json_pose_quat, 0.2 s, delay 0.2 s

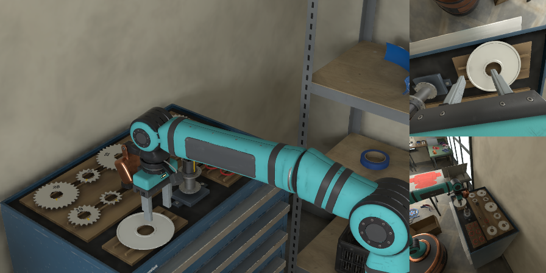R 681 -193 60, 0 1 -100, 38 93 0, 58. Camera 216 1048 1073, 23 -82 -52, -96 -26 -1
{"arm": {"position": [0.681, -0.193, 0.060], "rotation": [0.003, -0.194, -0.981, -0.002], "gripper": 0.058}}

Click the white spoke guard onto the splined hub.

{"arm": {"position": [0.683, -0.198, 0.050], "rotation": [-0.001, -0.206, -0.978, -0.002]}}
